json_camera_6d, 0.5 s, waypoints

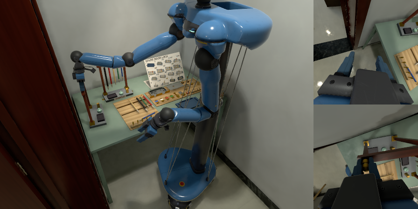R -509 -112 1285, -8 81 58, -36 -57 74, 20. L -94 174 1065, -65 54 53, 0 -70 72, 62. Base. Camera 1851, -1 -79 -61
{"right": {"position": [-0.509, -0.112, 1.285], "rotation": [-0.931, 0.146, -0.335, -0.356, -0.568, 0.743], "gripper": 0.020}, "left": {"position": [-0.094, 0.174, 1.065], "rotation": [-0.757, -0.470, -0.454, 0.001, -0.696, 0.718], "gripper": 0.062}, "base": [0.000, 0.000, 0.000]}

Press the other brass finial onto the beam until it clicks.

{"right": {"position": [-0.508, -0.118, 1.280], "rotation": [-0.932, 0.151, -0.330, -0.355, -0.568, 0.742], "gripper": 0.000}, "left": {"position": [-0.093, 0.173, 1.065], "rotation": [-0.757, -0.470, -0.454, 0.001, -0.696, 0.718], "gripper": 0.061}, "base": [0.000, 0.000, 0.000]}
